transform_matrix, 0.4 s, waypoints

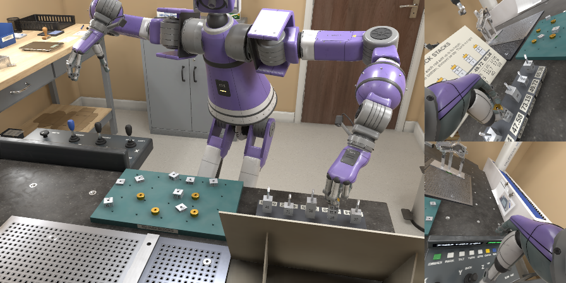R 350 -332 272, 0 0 -100, 95 -30 0, 96, tips 15 -12 123, 21 106 124, 4 106 125, -13 107 122. L 390 511 90, 0 0 -100, -98 22 0, 12, tips 20 -32 124, 24 -60 125, 5 -58 125, -10 -41 59. Camera 1225 641 695, -76 -44 -48, -50 87 -1
right matrix: 0.297 0.955 0.004 0.350 0.955 -0.297 0.001 -0.332 0.002 0.003 -1.000 0.272; gripper: 0.096; thumb: 0.015 -0.012 0.123; index: 0.021 0.106 0.124; middle: 0.004 0.106 0.125; ring: -0.013 0.107 0.122
left matrix: -0.222 -0.975 0.001 0.390 -0.975 0.222 0.002 0.511 -0.002 0.000 -1.000 0.090; gripper: 0.012; thumb: 0.020 -0.032 0.124; index: 0.024 -0.060 0.125; middle: 0.005 -0.058 0.125; ring: -0.010 -0.041 0.059

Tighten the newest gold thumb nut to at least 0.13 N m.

right matrix: 0.297 0.955 0.004 0.351 0.955 -0.297 0.000 -0.332 0.001 0.003 -1.000 0.272
left matrix: -0.660 -0.751 0.002 0.390 -0.751 0.660 -0.006 0.511 0.003 -0.005 -1.000 0.090; gripper: 0.000; thumb: 0.015 -0.058 0.113; index: 0.021 -0.045 0.119; middle: 0.006 -0.045 0.118; ring: -0.010 -0.043 0.056
